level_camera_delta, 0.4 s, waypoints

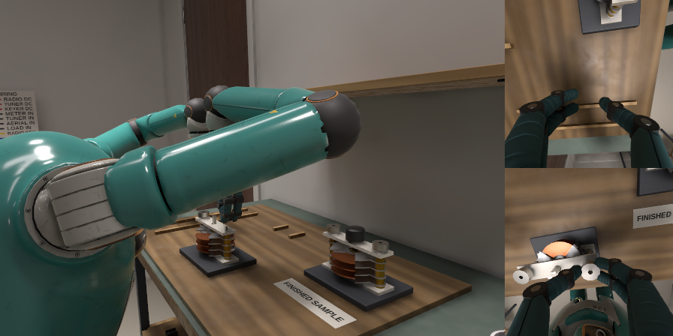R -64 210 762, 0 100 1, 41 1 -91, 18, tips 0 -18 145, 12 16 146, -12 18 146. L -148 222 1009, 0 100 1, -93 0 -36, 29, tips 0 24 146, 12 -23 147, -12 -22 147. Base. Camera 346, -1 15 99, 100 4 0

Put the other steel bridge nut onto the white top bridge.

R500507502499500500485t500508497i500494498m500493498 L500500500t500500500i500500501m500500500
